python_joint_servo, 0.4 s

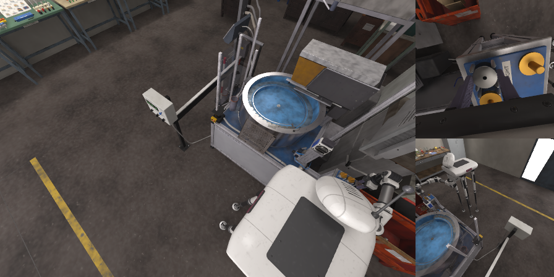R joints 76 94 -87 81 -87 94 -88, 720 -345 62, -1 0 -100, -100 -5 1, 44. Torso joints 660. Base. Camera -214 325 1235, 34 33 -88, 68 -73 -1
arm.servo_j([1.328, 1.641, -1.522, 1.411, -1.511, 1.635, -1.531])
arm.gripper.move(0.044)
torso.move(0.660)
base.move(0.000, 0.000, 0.000)

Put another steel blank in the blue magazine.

arm.servo_j([1.329, 1.616, -1.544, 1.417, -1.532, 1.609, -1.529])
arm.gripper.move(0.054)
